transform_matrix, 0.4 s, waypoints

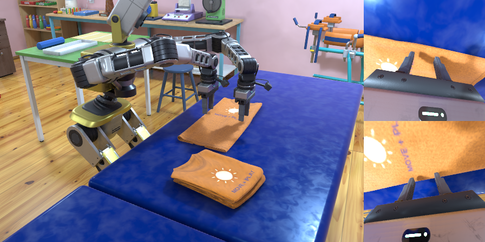R 352 156 45, 0 0 -100, 2 -100 0, 50. L 513 160 46, 0 -1 -100, 2 -100 1, 50. Base. Camera 922 -1038 615, -46 78 -43, 87 50 -1
right matrix: 1.000 0.024 0.003 0.352 0.024 -1.000 0.001 0.156 0.003 -0.001 -1.000 0.045; gripper: 0.050
left matrix: 1.000 0.024 0.000 0.513 0.024 -1.000 -0.005 0.160 0.000 0.005 -1.000 0.046; gripper: 0.050
base: 0.000 0.000 0.000

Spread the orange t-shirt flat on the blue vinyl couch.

right matrix: 1.000 0.031 0.004 0.353 0.031 -1.000 0.000 0.156 0.004 0.000 -1.000 0.021
left matrix: 1.000 0.024 0.001 0.514 0.024 -1.000 -0.005 0.160 0.000 0.005 -1.000 0.021
